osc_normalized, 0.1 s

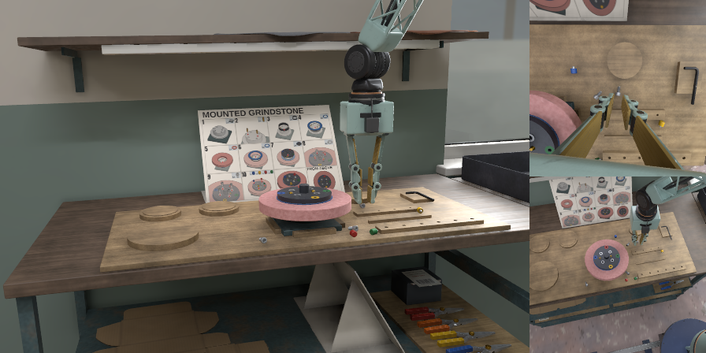R 659 321 55, 0 0 -100, -15 -99 0, 21. Base. Camera -508 852 381, 95 -21 -21, -23 -97 -3

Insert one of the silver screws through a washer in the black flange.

[0.004, 0.005, -0.038, -0.001, 0.002, 0.009, 0.76, 0.000, 0.000, 0.000]
